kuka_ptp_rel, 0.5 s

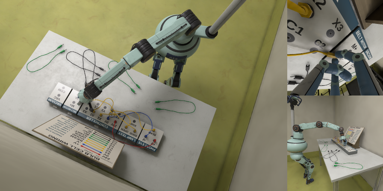R joints 45 69 34 -12 58 53, 468 -593 68, -3 -36 -93, -3 -93 36, 17, tips 0 28 101, 13 1 142, -7 4 142. Torso joints 269. Base. Camera 871 -331 1531, -31 8 -95, -9 99 11

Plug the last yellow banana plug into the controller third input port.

GRIP(33.9)
SET_thumb({thumb_x 0.0, thumb_y -1.0, thumb_z -1.4})
SET_index({index_x 20.0, index_y 10.0, index_z 6.5})
SET_middle({middle_x -22.1, middle_y 9.4, middle_z 7.3})
